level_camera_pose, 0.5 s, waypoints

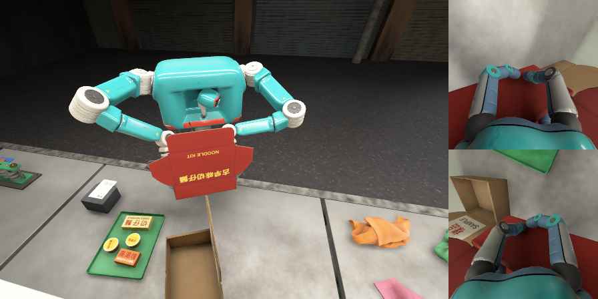R -227 670 584, 13 85 -51, 55 37 75, 13, tips 0 -3 121, 16 0 118, 0 23 120, -21 0 121. L 37 671 635, 9 83 -55, 82 -38 -44, 12, tips 0 9 118, 15 0 117, 0 -16 119, -15 0 123. Base. Camera 1619, -1 62 78, 100 1 0
R443668396513585449555537575013t500500500i500500500m500500500r500500500 L509668409509583445582462456012t500500500i500500500m500500500r500500500 B500500500

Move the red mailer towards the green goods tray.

R443668396513585448556537574000t499512491m498498499r520489489 L510668408512583446581461457000t500495497m502508496r525506484 B500500499
